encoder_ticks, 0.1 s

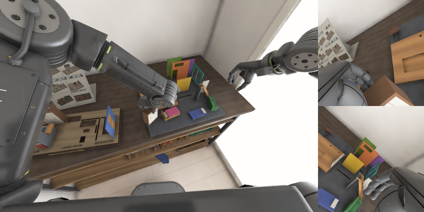R joints 134 84 -118 128 82 -69 35, 442 -311 293, 0 0 -100, 98 17 0, 29, tips 13 19 105, 20 60 105, 6 60 105, -8 34 56, -18 33 50. L joints 117 0 -128 108 87 -78 148, 454 19 148, -1 -1 -100, -69 -72 1, 31, tips 12 -17 104, 20 -60 105, 6 -60 105, -8 -35 48, -18 -35 43. Torso joints 707. Base. Camera 128 -7 590, 61 -3 -79, -6 -100 0
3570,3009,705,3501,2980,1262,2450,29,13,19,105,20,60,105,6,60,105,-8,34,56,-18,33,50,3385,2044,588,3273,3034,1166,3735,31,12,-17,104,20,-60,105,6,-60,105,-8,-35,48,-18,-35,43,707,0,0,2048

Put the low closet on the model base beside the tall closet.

3570,3008,705,3501,2980,1261,2451,29,13,19,105,20,60,105,6,60,105,-8,34,56,-17,33,50,3448,2167,534,3311,2977,1252,3562,16,14,-35,99,19,-51,103,5,-51,102,-8,-36,47,-18,-34,43,706,0,0,2048
